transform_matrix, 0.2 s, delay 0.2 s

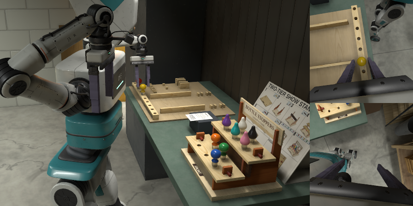R 179 -320 372, 0 0 -100, 0 -100 0, 128. L 120 621 101, 10 -24 -97, -91 -41 0, 50. Base. Camera 504 -1326 786, -15 92 -37, 99 17 2
right matrix: 1.000 -0.002 0.001 0.179 -0.002 -1.000 0.000 -0.320 0.001 0.000 -1.000 0.372; gripper: 0.128
left matrix: 0.397 -0.912 0.102 0.120 -0.881 -0.410 -0.237 0.621 0.258 0.004 -0.966 0.101; gripper: 0.050
base: 0.000 0.000 0.000

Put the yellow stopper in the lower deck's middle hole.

left matrix: 0.398 -0.912 0.102 0.121 -0.881 -0.411 -0.236 0.618 0.257 0.004 -0.966 0.089
